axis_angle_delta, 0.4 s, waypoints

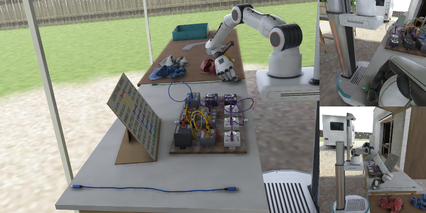R 270 -461 1, -49 0 -87, -1 100 0, 0, tips 25 51 154, 26 78 156, 9 62 93, -14 58 83, -30 58 75. Base. Camera 337 1661 687, 20 -91 -36, -98 -17 -11

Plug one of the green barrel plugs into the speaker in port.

position: 0.4 0.1 2.0; gripper: 0.0; thumb: 0.0 0.4 -0.1; index: 0.1 -0.5 -0.2; middle: 0.0 0.1 -0.4; ring: -0.1 0.2 -0.3; little: 0.0 0.1 -0.3
base: 0.0 0.0 0.0
